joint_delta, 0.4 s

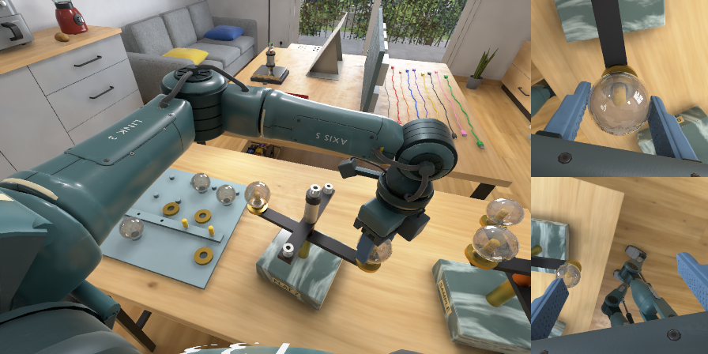R joints 158 85 -131 109 -76 115 -103, 330 -441 371, -1 -1 -100, -78 -62 1, 110. L joints 89 14 -93 95 -92 86 144, 421 -11 185, 0 0 -100, 89 -46 0, 57. Torso joints 446. Base. Head 28 42. Camera 103 39 581, 66 35 -67, 47 -88 0

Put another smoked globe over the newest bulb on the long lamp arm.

R499499500499500499499500 L497499498498497497499494 B500500500
